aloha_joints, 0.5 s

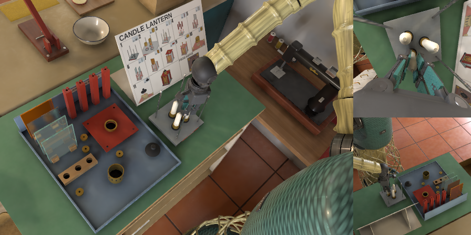R joints 129 45 31 129 -86 -50 18, 561 -233 98, 1 1 -100, 78 -63 0, 16. Torso joints 724. Base. Camera 356 394 1056, 19 -50 -85, -79 -59 17
[2.248, 0.778, 0.537, 2.258, -1.502, -0.878, 0.315, 0.14, 0.724, 0.000, 0.000, 0.000]

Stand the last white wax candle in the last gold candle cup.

[2.236, 0.780, 0.540, 2.255, -1.513, -0.877, 0.320, 0.09, 0.724, 0.000, 0.000, 0.000]
